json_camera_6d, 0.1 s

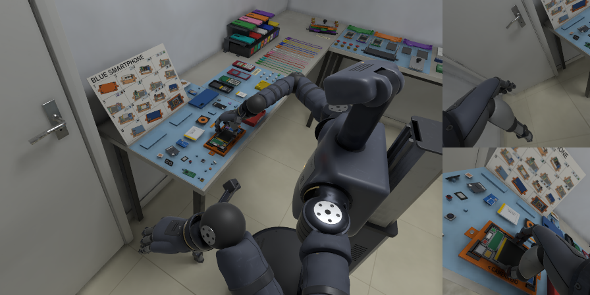R 21 -60 1168, -8 71 70, -84 -42 34, 54, tips 15 12 124, 24 81 125, 6 81 125, -10 40 66, -22 40 59. L -101 223 597, -7 72 69, 93 30 -23, 96, tips 15 12 123, 21 -106 124, 4 -106 125, -13 -107 122, -28 -104 102. Base. Camera 800, 7 -72 -69
{"right": {"position": [0.021, -0.060, 1.168], "rotation": [-0.535, 0.562, -0.631, -0.841, -0.422, 0.338], "gripper": 0.054, "thumb": [0.015, 0.012, 0.124], "index": [0.024, 0.081, 0.125], "middle": [0.006, 0.081, 0.125], "ring": [-0.010, 0.040, 0.066], "little": [-0.022, 0.040, 0.059]}, "left": {"position": [-0.101, 0.223, 0.597], "rotation": [0.373, -0.627, 0.683, 0.925, 0.304, -0.227], "gripper": 0.096, "thumb": [0.015, 0.012, 0.123], "index": [0.021, -0.106, 0.124], "middle": [0.004, -0.106, 0.125], "ring": [-0.013, -0.107, 0.122], "little": [-0.028, -0.104, 0.102]}, "base": [0.000, 0.000, 0.000]}

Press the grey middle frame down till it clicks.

{"right": {"position": [0.020, -0.054, 1.174], "rotation": [-0.535, 0.562, -0.631, -0.842, -0.419, 0.340], "gripper": 0.054, "thumb": [0.015, 0.012, 0.124], "index": [0.024, 0.081, 0.125], "middle": [0.006, 0.081, 0.125], "ring": [-0.010, 0.040, 0.067], "little": [-0.021, 0.040, 0.060]}, "left": {"position": [-0.102, 0.223, 0.597], "rotation": [0.373, -0.627, 0.684, 0.925, 0.303, -0.227], "gripper": 0.096, "thumb": [0.015, 0.012, 0.123], "index": [0.021, -0.106, 0.124], "middle": [0.004, -0.106, 0.125], "ring": [-0.013, -0.107, 0.122], "little": [-0.028, -0.104, 0.102]}, "base": [0.000, 0.000, 0.000]}
